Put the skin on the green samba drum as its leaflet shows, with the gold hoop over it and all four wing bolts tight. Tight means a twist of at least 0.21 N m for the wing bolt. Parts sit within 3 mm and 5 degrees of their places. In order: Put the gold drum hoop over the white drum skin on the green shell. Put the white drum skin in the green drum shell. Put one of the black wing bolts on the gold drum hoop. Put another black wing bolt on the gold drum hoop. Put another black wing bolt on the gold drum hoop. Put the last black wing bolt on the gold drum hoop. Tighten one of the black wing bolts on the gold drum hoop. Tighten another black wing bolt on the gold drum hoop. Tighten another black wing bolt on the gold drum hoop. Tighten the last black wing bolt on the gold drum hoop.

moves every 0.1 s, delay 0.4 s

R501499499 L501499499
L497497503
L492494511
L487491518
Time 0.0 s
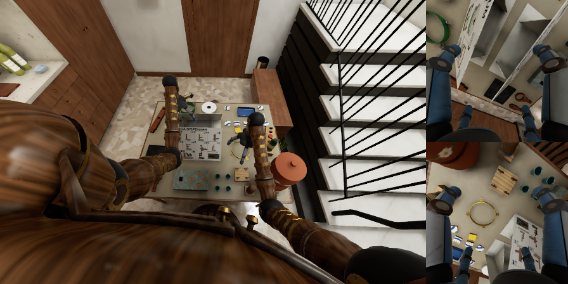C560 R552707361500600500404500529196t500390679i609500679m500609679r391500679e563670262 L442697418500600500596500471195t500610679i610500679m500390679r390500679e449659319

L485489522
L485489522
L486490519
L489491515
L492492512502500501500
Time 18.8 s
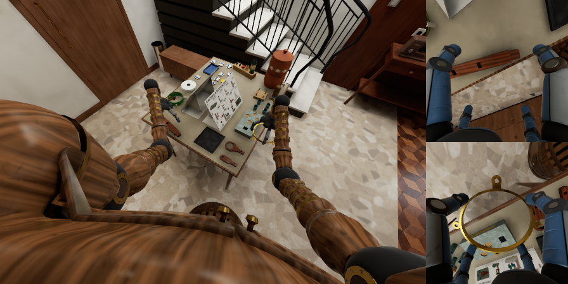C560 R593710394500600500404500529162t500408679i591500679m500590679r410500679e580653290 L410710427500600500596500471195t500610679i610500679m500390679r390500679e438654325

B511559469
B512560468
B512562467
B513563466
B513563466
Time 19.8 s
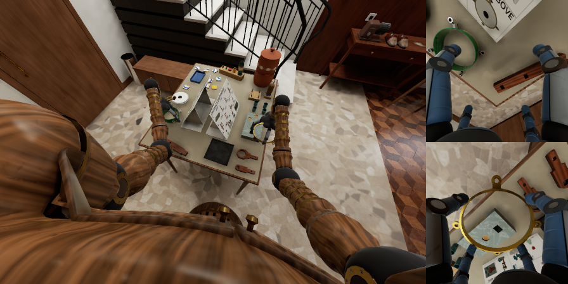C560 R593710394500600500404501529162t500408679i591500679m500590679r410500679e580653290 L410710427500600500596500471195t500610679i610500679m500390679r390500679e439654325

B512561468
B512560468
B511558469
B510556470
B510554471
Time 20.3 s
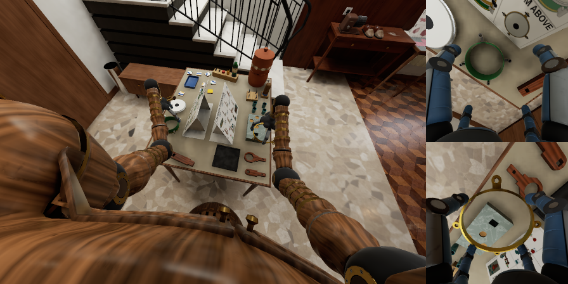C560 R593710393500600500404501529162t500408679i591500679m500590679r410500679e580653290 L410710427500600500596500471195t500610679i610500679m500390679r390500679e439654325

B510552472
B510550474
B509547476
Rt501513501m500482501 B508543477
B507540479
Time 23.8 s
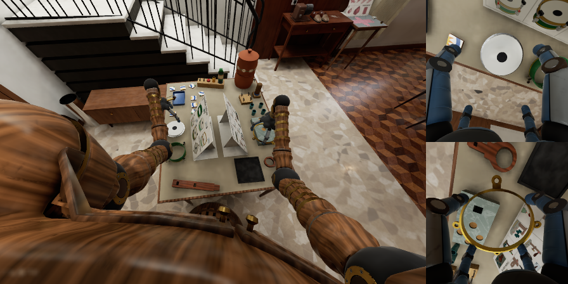C560 R593710393500600500404501529162t500408679i591500679m500590679r410500679e578653290 L410710427500600500596500471195t500610679i610500679m500390679r390500679e437654326

Rt501513501m502482501r519499501 B501510494
B501510495
B502509495
B502509495
B501509496
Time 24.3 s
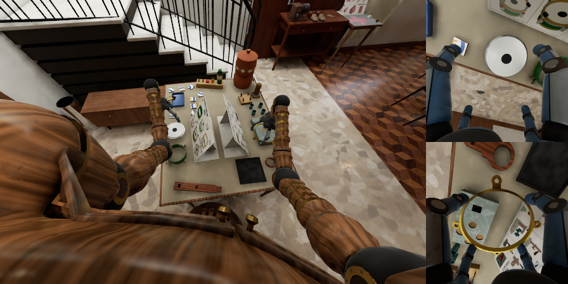C560 R593710393501600500404501529162t500408679i591500679m500590679r410500679e578653290 L410710427500600500596500471195t500610679i610500679m500390679r390500679e437654326

B501508496
B502507496
B501507497
B501506497
B501505497
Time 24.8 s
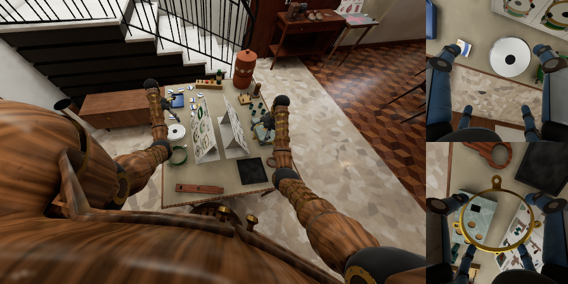C560 R593710393500600500404500529162t500408679i591500679m500590679r410500679e578653290 L410710427500600500596500471195t500610679i610500679m500390679r390500679e437654326

B501504497
B500504498
hold
B500502499
Rt501513501i478500501m501482501
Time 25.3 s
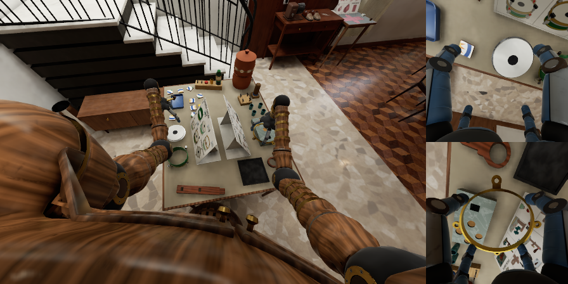C560 R593710393500600500404501529162t500408679i591500679m500590679r410500679e578653290 L410710427500600500596500471195t500610679i610500679m500390679r390500679e437654327

Rt501513501r519500501
Rt501513501
Rt501513501
Rt501513501i479500501
Rt501513501
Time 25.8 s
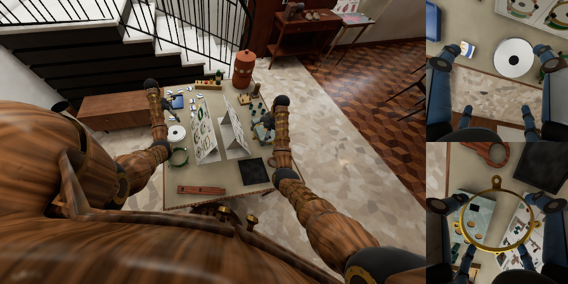C560 R593710393500600500404501529162t500408679i591500679m500590679r410500679e578653290 L410710427500600500596500471195t500610679i610500679m500390679r390500679e437654327

Rt501513501
Rt501513501i478500501
Rt501513501
Rt501513501i479500501
Rt501513501
Rt501513501
Rt501513501
Rt501513501
Rt501513501r518499501
Rt501513501
Rt501513501i478500501
Rt501513501
Rt501513501i479500501
Rt501513501
Rt501513501
Rt501513501
Rt501513501
Rt501513501
Rt501513501
Rt501513501
Rt501513501 L505505494
Rt501513501 L512514487
Rt501513501 L518524481
Rt501513501 L521529479
Rt501513501 L518531481
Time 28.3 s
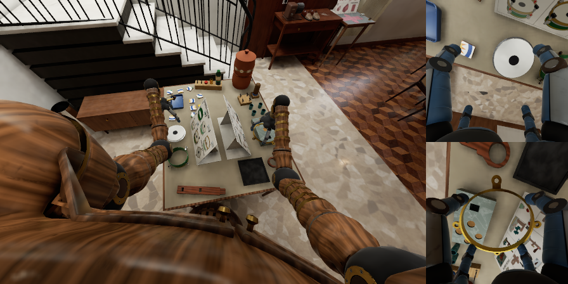C560 R593710393500600500404501529162t500408679i591500679m500590679r410500679e578653290 L410710427500600500596500471195t500610679i610500679m500390679r390500679e437654327

Rt501513501 L514530485
Rt501513501 L508526491
Rt501513501 L504521495
Rt501513501 L502512498
Rt501513501
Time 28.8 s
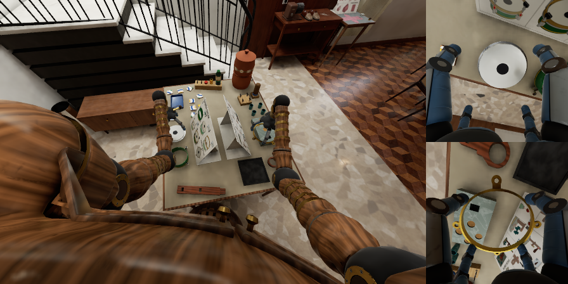C560 R593710393500600500404501529162t500408679i591500679m500590679r410500679e578653291 L419725418500600500596500471195t500610679i610500679m500390679r390500679e441661316

Rt501513501 L500499499
Rt501513501
Rt501513501
Rt501513501
Rt501513501
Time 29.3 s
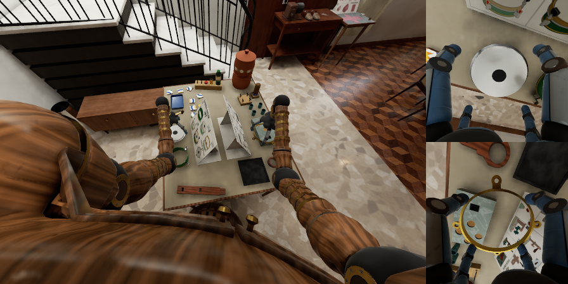C560 R593710393500600500404501529162t500408679i591500679m500590679r410500679e578653290 L420733416500600500596500471195t500610679i610500679m500390679r390500679e442662314

Rt501513501 L501498500
Rt501513501
Rt501513501
Rt501513501
Rt501513501
Rt501513501 L501502498t500496500i496500500m500504500r504500500
Rt501513501 L503509496t500495500i495500500m500505500r505500500
Rt501513501 L505517495t500495500i495500500m500505500r505500500
Rt501513501 L504522496t500497500i495500500m500505500r505500500
Rt501513501 L503522498t500497500i495500500m500505500r505500500
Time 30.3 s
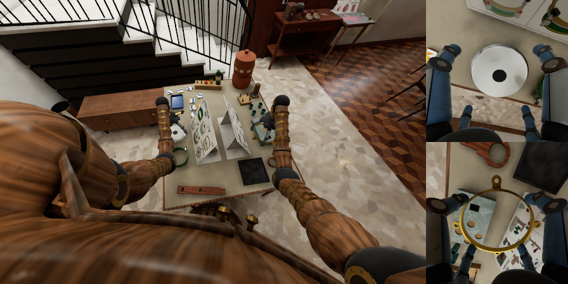C560 R593710393500600500404501529162t500408679i591500679m500590679r410500679e578653290 L421733417500600500596500471195t500610679i610500679m500390679r390500679e442662314

Rt501513501 L501516498t500497500i496500500m500504500r504500500
Rt501513501 L500509498t500497500i496500500m500504500r504500500
Rt501513501 Lt500497500i496500500m500504500r504500500
Rt501513501 L501499499t500497500i496500500m500504500r504500500
Rt501513501 Lt500497500i496500500m500504500r504500500
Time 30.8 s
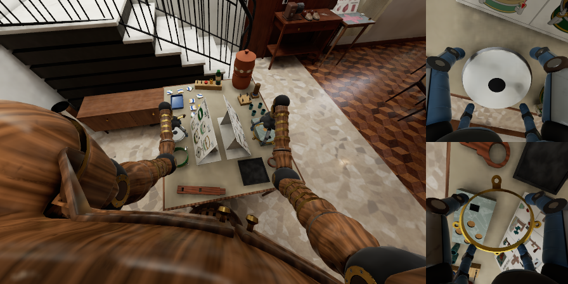C560 R593710393500600500404501529162t500408679i591500679m500590679r410500679e578653290 L422744415500600499596500471183t500602679i600500679m500400679r400500679e442663313

Rt501513501 Lt500497500i496500500m500504500r504500500
Rt501513501 Lt500496500i496500500m500504500r504500500
Rt501513501 Lt500496500i496500500m500504500r504500500
Rt501513501 Lt500497500i496500500m500504500r504500500
Rt501513501 Lt500497500i501500500m500499500r499500500
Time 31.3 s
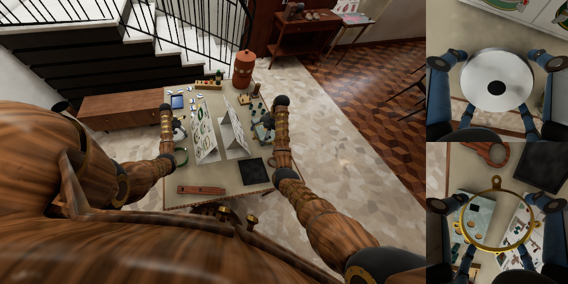C560 R593710393500600500404501529162t500408679i591500679m500590679r410500679e578653291 L422746415500600500596500471171t500597679i594500679m500406679r406500679e442663313

Rt501513501 Lt500501500i498500500m500501500r501500500
Rt501513501 Lt500495501i490500501m500510501r510500501
Rt501513501 Lt500490501i482500501m500519501r518500501
Rt501513501 Lt500487501i479500501m500521501r522500501
Rt501513501 Li479499501
Rt501513501
R499496500t501513501 L500496499t500488501
R496487506t501513501 L500487499
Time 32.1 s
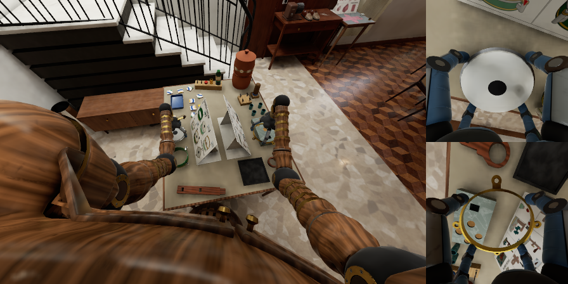C560 R593710393500600500404501529162t500408679i591500679m500590679r410500679e578653290 L422746415500600500596500471161t500591679i590501679m500411679r410500679e442663313

R492477512t501513501 L501477498
R488469517t501513501 L501471498
R485464520t501513501 L500469498
R484461521t501513501 L500471499
R484462522t501513501 L501475499
R485463521t501513501 L501480499
R487465519t501513501 L500485499
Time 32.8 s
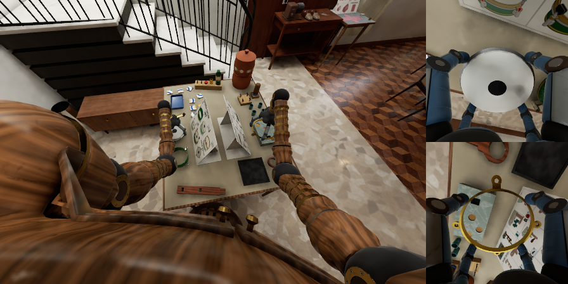C560 R590702399501600500404501529162t500408679i591500679m500590679r410500679e577649296 L422737415500600501596500471161t500591679i590500679m500411679r410500679e442663312

R488470516501500501500t501513501 L500491499
R490475513t501513501
R493480509t501513501
R495484507t501513501
R498492503t501513501
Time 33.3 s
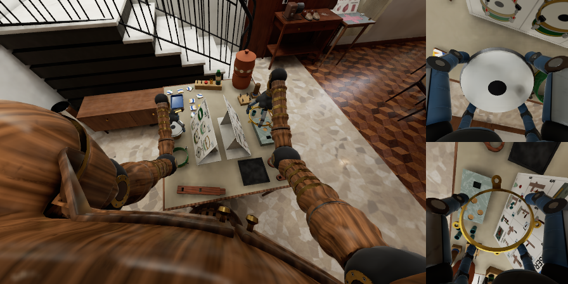C560 R581682411501600500404501529162t500408679i591500679m500590679r410500679e575636309 L422725415500600500596500471161t500591679i590500679m500411679r410500679e443663312

R500497499t501513501
Rt501513501
Rt501513501
Rt501513501i479501501
Rt501513501
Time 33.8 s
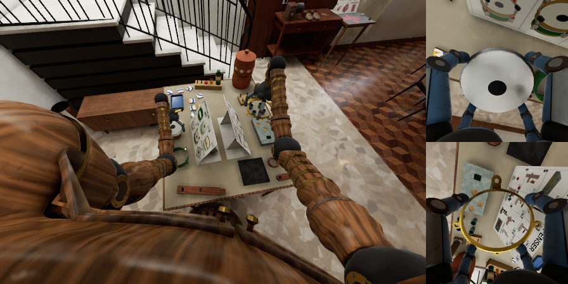C560 R577672417500600500404500529162t500408679i591500679m500590679r410500679e574629315 L422725415500600500596500471161t500591679i590500679m500411679r410500679e443663312

R501499498t501513501
Rt501513501i478500501
Rt501513501
Rt501513501i479500501
Rt501513501
Rt501513501
Rt501513501 B499501501
Rt501513501 B498502504
R501498498t501513501 B497504508
Rt501513501 B496506510
Rt501513501 B495507511
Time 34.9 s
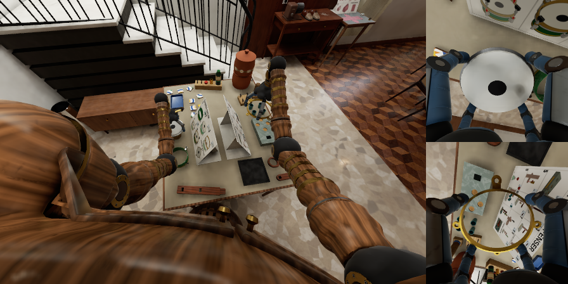C560 R577673416500600500404500529162t500408679i591500679m500590679r410500679e574630315 L422725415500600500596500471161t500591679i590500679m500411679r410500679e443663312

Rt501513501 B494507512
Rt501513501 B495507511
R501499498t501513501 B497505508
Rt501513501 B498503505
Rt501513501
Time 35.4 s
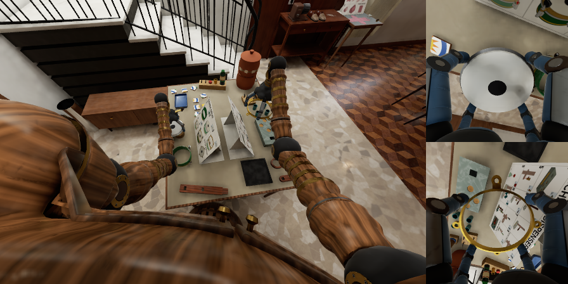C560 R577672416500600500404500529162t500408679i591500679m500590679r410500679e574630315 L422725415500600500596500471161t500591679i590500679m500411679r410500679e443663312

Rt501513501
Rt501513501
Rt501513501
Rt501513501 B501498497
Rt501513501 B505493489
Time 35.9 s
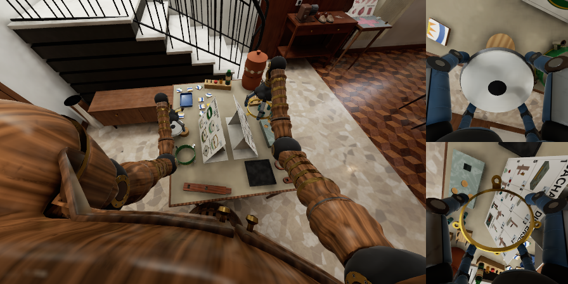C560 R578673417500600500404500529162t500408679i591500679m500590679r410500679e574630315 L422725415500600500596500471161t500591679i590500679m500411679r410500679e443663313

Rt501513501 B506491486
Rt501513501
Rt501513501
Rt501513501
Rt501513501
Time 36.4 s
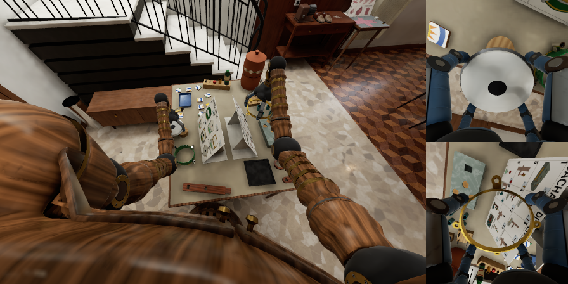C560 R578672417500600500404500529162t500408679i591500679m500590679r410500679e576630315 L423725415501600500596500471161t500591679i590500679m500411679r410500679e444663313

Rt501513501
Rt501513501
Rt501513501
Rt501513501
Rt501513501
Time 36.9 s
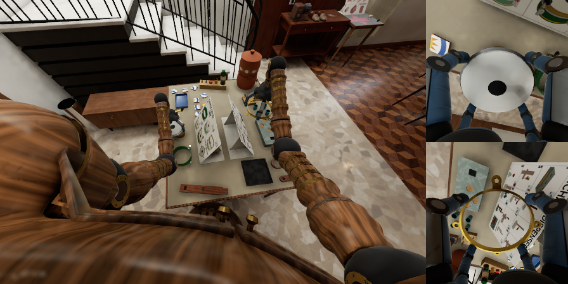C560 R577672416500600500404500529162t500408679i591500679m500590679r410500679e574630315 L422725415500600500596500471161t500591679i590500679m500411679r410500679e443663312

Rt501513501
Rt501513501
Rt501513501
Rt501513501
Rt501513501
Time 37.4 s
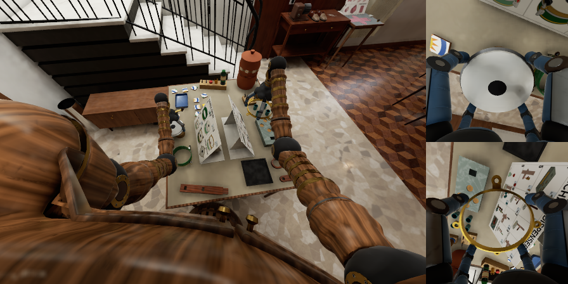C560 R577673416500600500404500529162t500408679i591500679m500590679r410500679e574630315 L422725415500600500596500471161t500591679i590500679m500411679r410500679e442663312

Rt501513501
Rt501513501 B492502509
Rt501513501 B479505527
Rt501513501 B465507543
Rt501513501 B458509551
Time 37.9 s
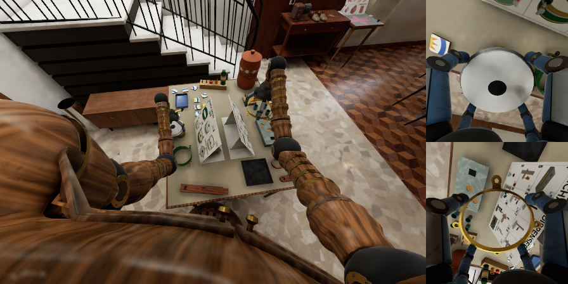C560 R577673416500600500404500529162t500408679i591500679m500590679r410500679e574630315 L422725415500600500596500471161t500591679i590500679m500411679r410500679e443663312

Rt501513501 B459509550
Rt501513501 B468507539
Rt501513501 Li479500501r521499501 B482504522
Rt501513501 B494504512
Rt501513501 B497509519
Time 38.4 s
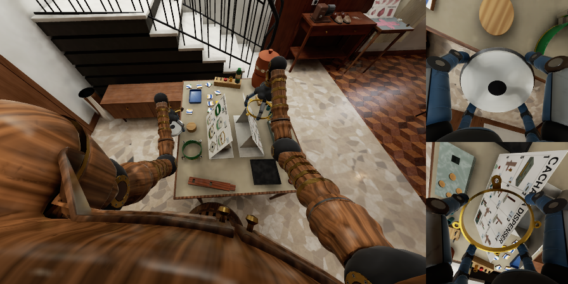C560 R577673415499600500404499529162t500408679i591500679m500590679r410500679e573631313 L421725414499600500596500471161t500591679i590500679m500411679r410500679e442663310

Rt501513501 B493517536
Rt501513501 B488525551
Rt501513501 B484530559
Rt501513501 B482531561
Rt501513501 B484528555
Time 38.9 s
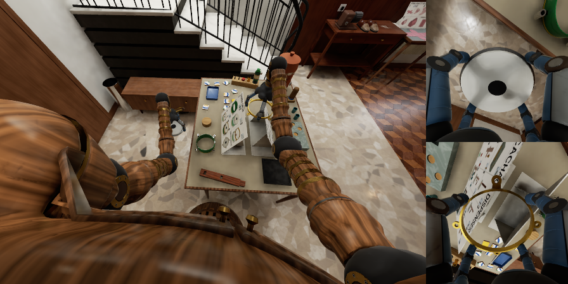C560 R578674417499600500404499530162t500408679i591500679m500590679r410500679e572629316 L422725416499600500596501471161t500591679i590501679m500411679r410500679e441662313

Rt501513501 B489521542
Rt501513501 B494511525
Rt501513501
Rt501513501
Rt501513501
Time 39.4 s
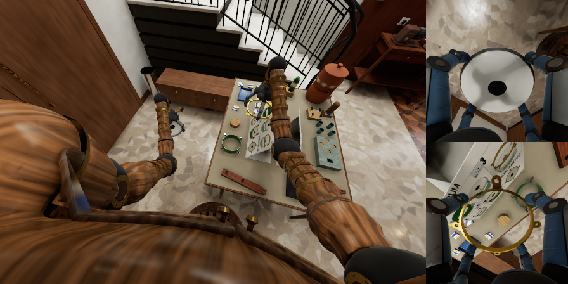C560 R578672416501600500404501529162t500408679i591500679m500590679r410500679e577630315 L423725415501600500596499471161t500591679i590501679m500411679r410500679e446663312

Rt501513501
Rt501513501
Rt501513501
Rt501513501
Rt501513501
